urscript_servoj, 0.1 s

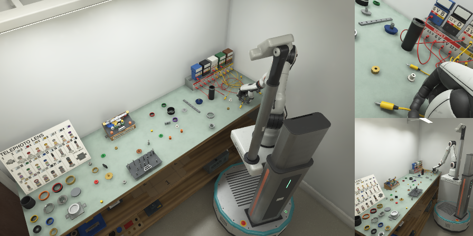R joints 27 20 130 57 45 -130, 492 -55 834, -7 12 -99, 82 57 1, 0, tips 25 57 154, 27 73 156, 10 65 89, -15 61 79, -31 59 72. Torso joints 515. Base. Camera -741 688 2110, 69 -11 -72, -23 -97 -7
servoj([0.4691, 0.3432, 2.2752, 0.9961, 0.7901, -2.2644])
rq_move(255)
set_thumb([0.025, 0.057, 0.154])
set_index([0.027, 0.073, 0.156])
set_middle([0.010, 0.065, 0.089])
set_ring([-0.015, 0.061, 0.079])
set_little([-0.031, 0.059, 0.072])
set_torso([0.515])
set_base([0.000, 0.000, 0.0000])

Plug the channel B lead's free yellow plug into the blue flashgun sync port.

servoj([0.4735, 0.3909, 2.2489, 1.0117, 0.7796, -2.2860])
rq_move(254)
set_thumb([0.025, 0.065, 0.151])
set_index([0.028, 0.066, 0.152])
set_ring([-0.015, 0.062, 0.079])
set_base([0.000, 0.000, 0.0002])
